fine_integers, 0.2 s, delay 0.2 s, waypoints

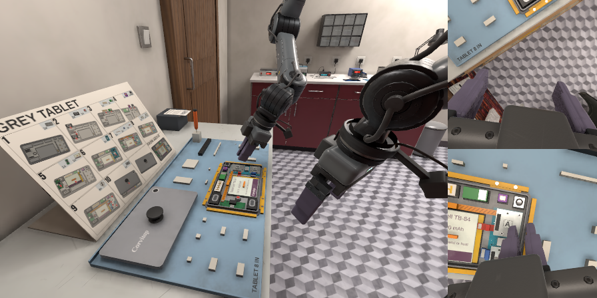R 243 -88 56, 42 -8 -90, 20 -96 18, 13. L 110 213 138, 18 -22 -96, -77 -64 0, 94. Base. Camera 254 511 395, 7 -88 -47, -100 -8 -1
24282,-8770,5561,29211,3565,6300,1253,10957,21345,13755,27111,-12746,3853,9351,0,0,0

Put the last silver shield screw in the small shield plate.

24883,-13419,5535,26940,13881,2794,1253,10961,21349,13768,27119,-12749,3840,9351,-64,20,-6
